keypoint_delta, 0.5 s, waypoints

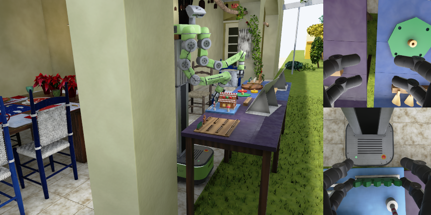R 489 583 2289, -36 90 26, 46 -7 88, 73, tips 18 -45 147, 18 44 146, -18 46 146, -18 -46 147. L 842 449 2635, 0 100 0, 47 0 89, 46, tips 18 31 131, 18 -31 131, -18 -30 131, -18 31 131. Base. Camera 1447, -1 27 96, 100 4 0

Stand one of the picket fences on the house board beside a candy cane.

R505509509491495484495507492t500500500i500500500m500485499r500516499 L500500500498500495502500503t500500500i500500500m500500500r500500500 B500500500
